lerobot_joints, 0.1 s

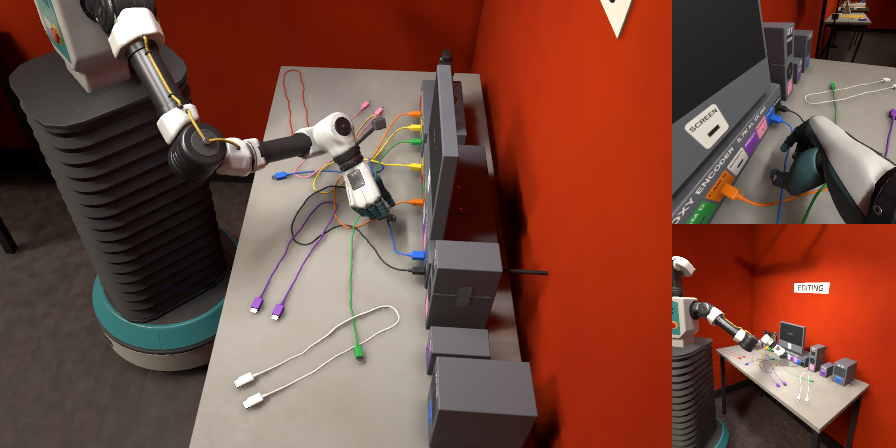R joints -16 58 91 8 -77 155, 340 -677 67, 51 -31 -80, -59 -80 -6, 17, tips 15 25 125, 15 70 125, 6 43 74, -10 40 66, -21 39 59. Torso joints 366. Base. Camera -367 -1384 1089, 42 54 -73, 79 -61 0
{"j1.pos": -15.8, "j2.pos": 57.9, "j3.pos": 91.5, "j4.pos": 8.4, "j5.pos": -77.1, "j6.pos": 154.6, "grip.pos": 18, "thumb_x.pos": 15.4, "thumb_y.pos": 24.7, "thumb_z.pos": 124.7, "index_x.pos": 15.3, "index_y.pos": 70.1, "index_z.pos": 125.3, "middle_x.pos": 6.4, "middle_y.pos": 43.5, "middle_z.pos": 74.4, "ring_x.pos": -9.8, "ring_y.pos": 40.3, "ring_z.pos": 65.8, "little_x.pos": -21.0, "little_y.pos": 39.1, "little_z.pos": 59.2, "t1.pos": 366.3, "forward.pos": 0.0, "left.pos": 0.0, "turn_left.pos": 0.0}

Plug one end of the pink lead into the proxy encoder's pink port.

{"j1.pos": -12.1, "j2.pos": 51.9, "j3.pos": 96.7, "j4.pos": 2.2, "j5.pos": -78.3, "j6.pos": 145.6, "grip.pos": 18, "thumb_x.pos": 15.3, "thumb_y.pos": 24.2, "thumb_z.pos": 124.5, "index_x.pos": 15.3, "index_y.pos": 70.1, "index_z.pos": 125.3, "middle_x.pos": 6.4, "middle_y.pos": 43.4, "middle_z.pos": 73.7, "ring_x.pos": -9.8, "ring_y.pos": 40.4, "ring_z.pos": 65.7, "little_x.pos": -21.4, "little_y.pos": 39.3, "little_z.pos": 59.0, "t1.pos": 366.2, "forward.pos": 0.2, "left.pos": -0.2, "turn_left.pos": 0.0}
